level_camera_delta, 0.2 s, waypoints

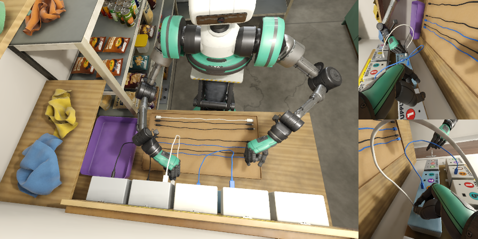R -143 822 108, -3 71 -70, 99 -7 -11, 0, tips 14 41 125, 17 54 126, 6 44 68, -10 41 61, -22 40 55. L 198 819 158, -7 70 -71, 100 0 -9, 16, tips 15 -25 124, 15 -68 125, 7 -43 74, -10 -40 66, -21 -39 60. Base. Camera 1034, -13 90 41, 99 14 0

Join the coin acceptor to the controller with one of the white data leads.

R500500499500500500501t501490500i499508499m500500505r500500501l500500503 L500500500t500500500i500500500m499500500r500500500l500500499 B500500500
